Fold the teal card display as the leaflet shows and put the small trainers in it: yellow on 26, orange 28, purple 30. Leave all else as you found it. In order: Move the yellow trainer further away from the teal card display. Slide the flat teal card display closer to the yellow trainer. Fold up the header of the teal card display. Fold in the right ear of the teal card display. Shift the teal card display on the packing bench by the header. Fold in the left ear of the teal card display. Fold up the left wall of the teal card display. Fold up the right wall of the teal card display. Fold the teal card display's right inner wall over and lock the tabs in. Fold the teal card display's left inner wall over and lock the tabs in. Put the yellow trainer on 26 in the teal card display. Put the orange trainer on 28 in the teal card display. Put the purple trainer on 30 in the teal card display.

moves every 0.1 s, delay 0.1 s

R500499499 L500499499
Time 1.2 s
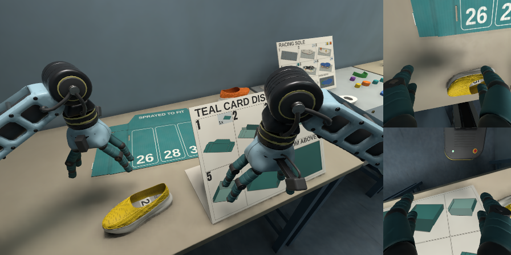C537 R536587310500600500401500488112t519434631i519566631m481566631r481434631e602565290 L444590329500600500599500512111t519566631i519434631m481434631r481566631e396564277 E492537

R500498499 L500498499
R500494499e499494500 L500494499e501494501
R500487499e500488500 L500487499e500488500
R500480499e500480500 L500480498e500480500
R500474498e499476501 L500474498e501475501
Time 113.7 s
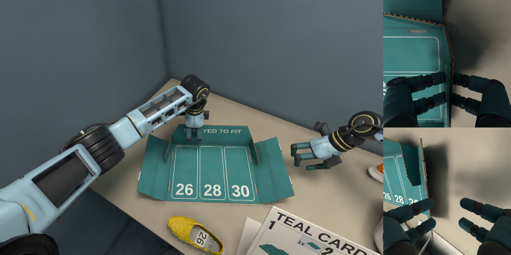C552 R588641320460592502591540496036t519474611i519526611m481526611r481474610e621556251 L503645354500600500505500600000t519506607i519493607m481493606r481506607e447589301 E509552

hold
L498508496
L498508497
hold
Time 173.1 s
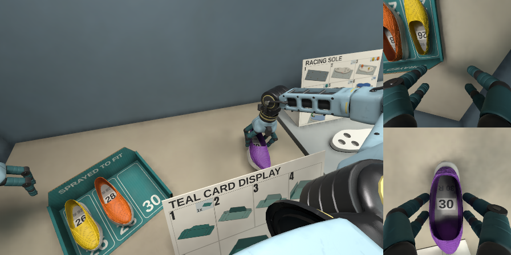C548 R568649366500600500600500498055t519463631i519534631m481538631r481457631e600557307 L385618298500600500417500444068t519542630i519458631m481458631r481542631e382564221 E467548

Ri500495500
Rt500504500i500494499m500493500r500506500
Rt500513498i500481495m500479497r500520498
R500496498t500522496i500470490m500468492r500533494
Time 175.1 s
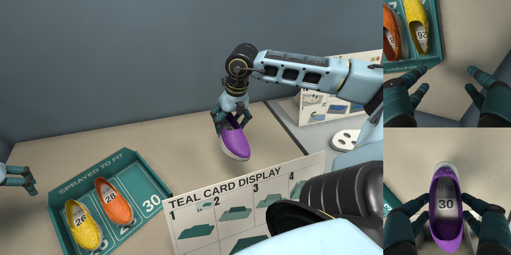C548 R528611353500600500597499524048t519466631i519530631m481536631r481460631e595551312 L385618298500600500417500444068t519542630i519458631m481458631r481542631e382564221 E467548

R418487469500485501500
R417489469500484501500
R418492470500485501500e431483528
R420495471499485501500
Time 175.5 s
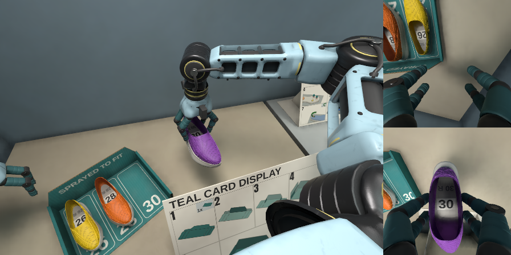C548 R500607343501600501591499541048t519466631i519530631m481536631r481460631e577545325 L385618298500600500417500444068t519542630i519458631m481458631r481542631e382564221 E467548

R424497472499486501500
R428501473499487501500
R432504474500489502500
R438509476500490502500
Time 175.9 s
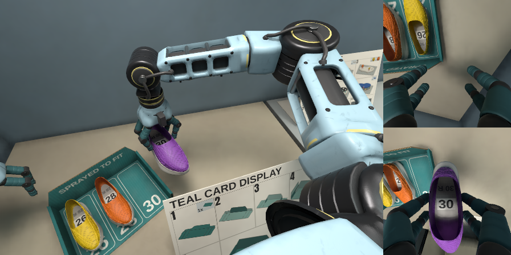C548 R474606335501600500583499555048t519466631i519530631m481536631r481460631e553541332 L385618298500600500417500444068t519542630i519458631m481458631r481542631e383564221 E467548

R444514478500491502500
R453523482500492501500
R463529485500493501500
R477523491
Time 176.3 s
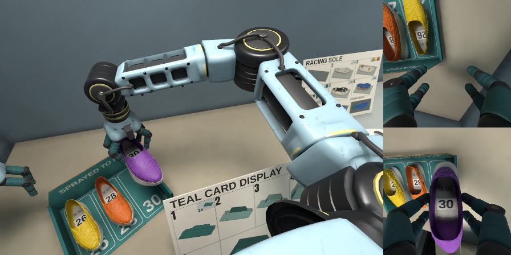C548 R455612328501600499577500563048t519466631i519530631m481536631r481460631e533544331 L385618298500600500417500444068t519542630i519458631m481458631r481542631e383564221 E467548

R490513495
hold
hold
R502499500500499501500
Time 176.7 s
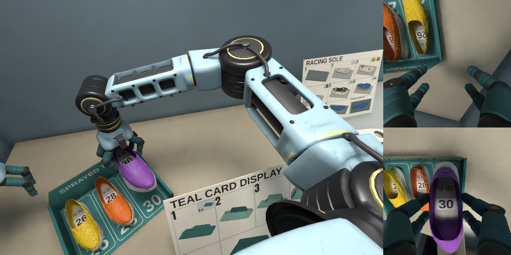C548 R451616327500600500575500566048t519466631i519530631m481536631r481460631e526547330 L385618298500600500417500444068t519542630i519458631m481458631r481542631e383564221 E467548

hold
hold
R501515499
R502531499500501500500e495511499
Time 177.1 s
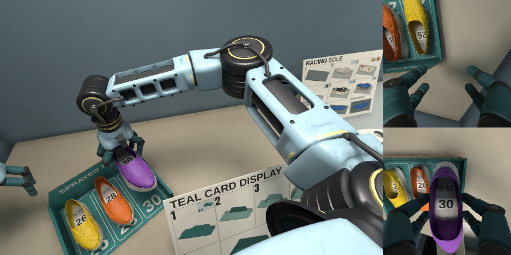C548 R451617327500600500575501566048t519466631i519530631m481536631r481460631e527547330 L385618298500600500417500444068t519542630i519458631m481458631r481542631e383564221 E467548

R502545499
R502550499
R502550499
R501546499
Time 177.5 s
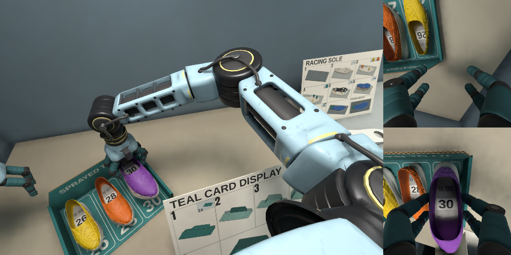C548 R451632327500600499576500566048t519466631i519530631m481536631r481460631e525553329 L385618298500600500417500444068t519542630i519458631m481458631r481542631e383564221 E467548

R502538499
R501530499
R502521499
R502514499
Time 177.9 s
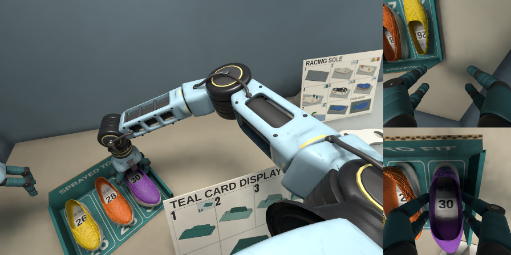C548 R451645327500600499576500566048t519466631i519530631m481536631r481460631e522560328 L385618298500600500417500444068t519542630i519458631m481458631r481542631e383564221 E467548

R501508499
R501504499
hold
hold
